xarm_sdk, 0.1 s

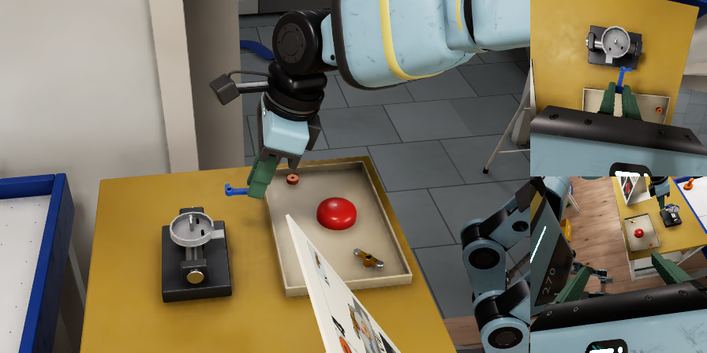R 382 -39 1194, -16 74 -65, 97 23 2, 110. L 536 374 975, 32 4 -95, 14 -99 1, 13. Base. Camera 451 1025 1488, 9 -79 -61, -99 -10 -1
right.set_servo_cartesian([382.0, -38.5, 1194.1, 178.3, -49.2, 104.8])
right.set_gripper_position(850)
left.set_servo_cartesian([536.4, 374.1, 975.3, 179.7, -18.8, 8.0])
left.set_gripper_position(101)
base.move(0.0, 0.0, 0.0)

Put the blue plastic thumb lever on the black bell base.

right.set_servo_cartesian([382.0, -38.7, 1194.1, 178.3, -49.2, 104.8])
left.set_servo_cartesian([560.5, 401.8, 981.3, 180.0, -19.1, 12.9])
left.set_gripper_position(72)
